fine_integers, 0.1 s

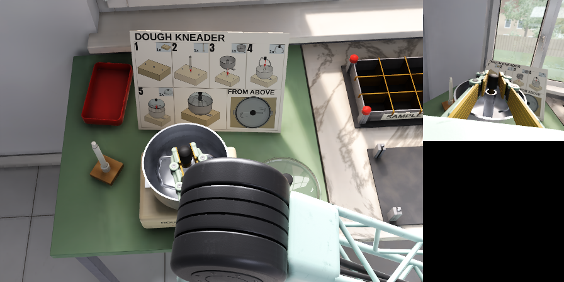R 640 -423 248, 23 -97 0, -97 -23 0, 31. Base. Camera 594 63 1206, -1 -48 -88, -100 7 -2
63953,-42341,24755,13805,-10893,13798,3053,0,0,0

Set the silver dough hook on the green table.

63976,-42341,27189,13810,-10900,13792,0,-1,-2,-1
